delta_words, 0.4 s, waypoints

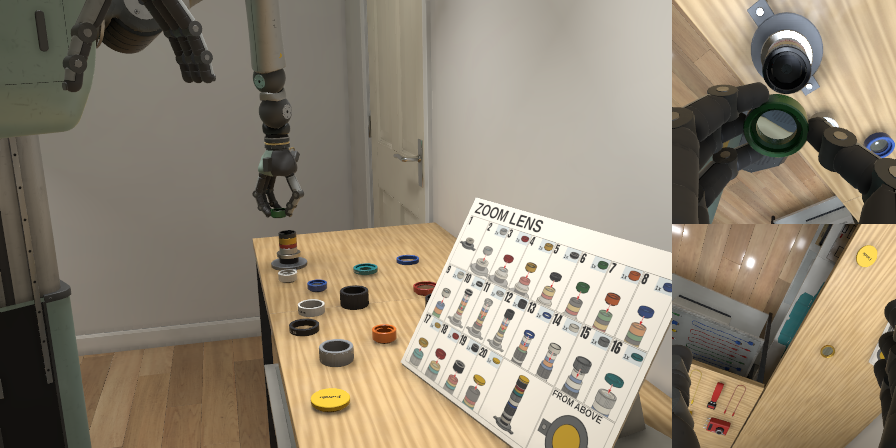R -222 15 803, 0 100 0, 77 0 64, 126, tips 0 -75 145, 23 74 147, 0 74 147, -23 74 147. L -150 365 1635, -1 100 0, 87 1 -48, 37, tips 0 23 143, 23 -19 145, 0 -32 146, -23 -21 145. Base. Camera 1363, -1 24 97, 100 5 0

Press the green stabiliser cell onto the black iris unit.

R right 1 away 1 L right 14 down 24 away 16 tipaway 1 tipleft 2 close 15t500477491i500508497m500524494r500509497 B500500500
